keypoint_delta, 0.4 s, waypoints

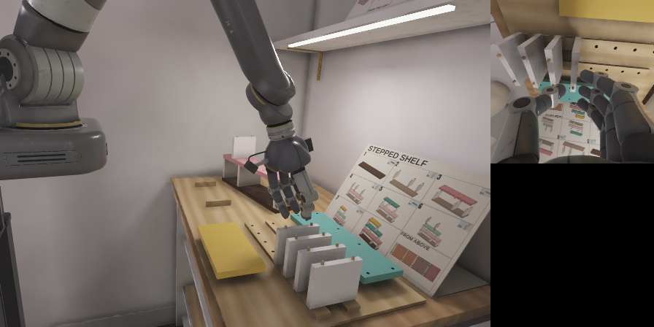R 145 260 643, 33 94 3, -33 9 94, 22, tips 0 -24 175, 30 22 179, 0 22 178, -30 22 178. Base. Camera 419, 2 25 97, 100 -6 0

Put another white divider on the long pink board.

R500547501498501500498500500t500500500i500500500m500500500r500500500 B500500500
